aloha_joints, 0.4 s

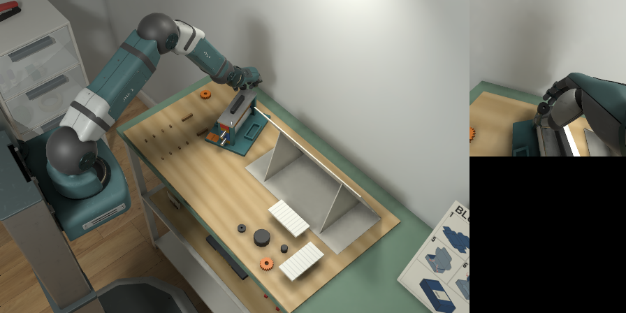R joints -17 60 88 -10 33, 694 224 145, 6 36 -93, 99 -16 0, 36, tips 15 20 125, 21 72 125, 4 71 125. Torso joints 855. Base. Camera -62 -895 1467, 33 52 -78, 83 -56 -2
[-0.293, 1.047, 1.541, -0.178, 0.578, 0.38, 0.015, 0.020, 0.125, 0.021, 0.072, 0.125, 0.004, 0.071, 0.125, 0.855, 0.000, 0.000, 0.000]

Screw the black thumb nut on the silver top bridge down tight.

[-0.293, 1.028, 1.551, -0.170, 0.578, 0.54, 0.015, 0.010, 0.125, 0.021, 0.083, 0.125, 0.004, 0.083, 0.125, 0.855, 0.000, 0.000, 0.000]
